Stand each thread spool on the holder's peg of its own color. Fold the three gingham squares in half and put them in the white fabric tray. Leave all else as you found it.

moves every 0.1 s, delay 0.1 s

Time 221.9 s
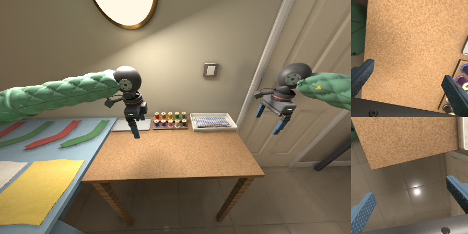C535 R603588355500600501498499600110e691556267 L458589350500600504497496600106e339556320

L454498498
L459499499498500500500
L469499499
L478499500
L487499500
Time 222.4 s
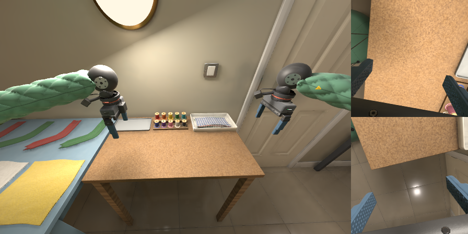C535 R604588355500600501498499600110e691556267 L438589350501600500497500600110e325558302

hold
hold
hold
hold
hold
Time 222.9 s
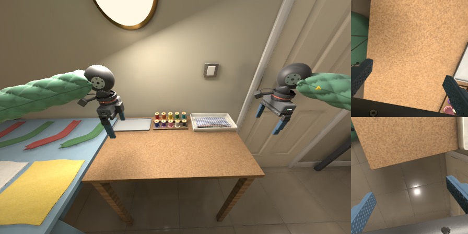C535 R604589355500600501498499600110e691556267 L436589350500600500497500600110e323558299

hold
hold
hold
hold
hold
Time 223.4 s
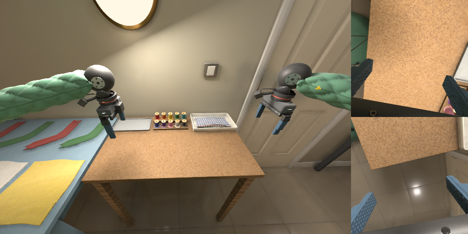C535 R604588355500600501498499600110e691556267 L436589350500600500497500600110e323558299

done
